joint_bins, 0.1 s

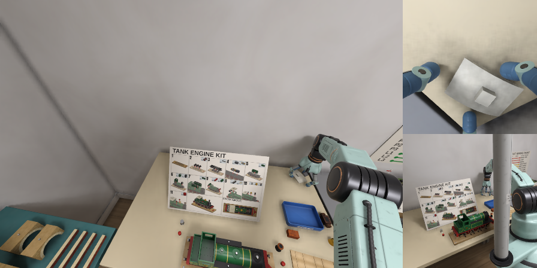R joints 21 62 46 3 64 -46, 618 -243 23, 0 0 -100, 92 40 0, 75, tips 0 -45 146, 39 23 146, -39 22 146. Torso joints 256. Base. Camera 58 224 716, 77 12 -63, 16 -99 0

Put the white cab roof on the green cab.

128 128 128 128 128 128 134 128 128 128 128 128 128 128 128 128 128 128 128 128
